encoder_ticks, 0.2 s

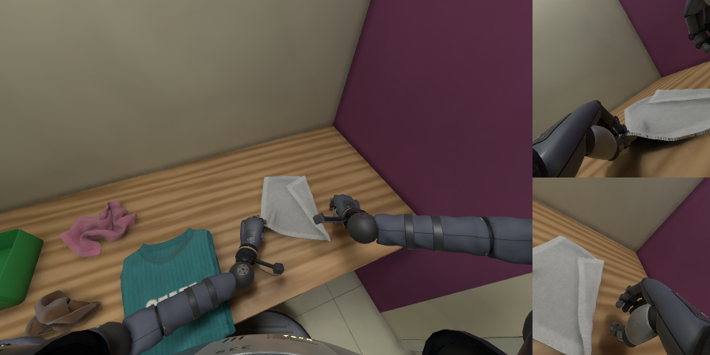R joints 57 55 -104 114 1 -63 104, 477 -234 103, 15 0 -99, 98 -14 15, 25, tips 15 28 124, 21 67 125, 4 68 125, -13 69 122, -27 71 109. L joints 6 18 -61 86 -71 -45 107, 470 13 39, 60 -20 -78, -79 2 -61, 0, tips 17 -39 124, 22 -52 126, 3 -45 124, -12 -47 122, -28 -48 109. Torso joints 847. Base. Head 0 52. Camera 126 0 752, 62 0 -78, 0 -100 0
2699,2674,863,3344,2060,1336,3229,25,15,28,124,21,67,125,4,68,125,-13,69,122,-27,71,109,2116,2257,1353,3030,1242,1532,3271,0,17,-39,124,22,-52,126,3,-45,124,-12,-47,122,-28,-48,109,847,0,0,2048,2047,2635

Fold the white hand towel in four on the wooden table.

2694,2658,859,3340,2059,1327,3238,28,15,25,125,21,68,126,4,68,125,-13,69,122,-27,70,109,2116,2257,1353,3030,1241,1532,3272,0,21,-78,101,18,-26,113,6,-37,119,-12,-47,122,-28,-48,109,846,0,0,2048,2047,2635
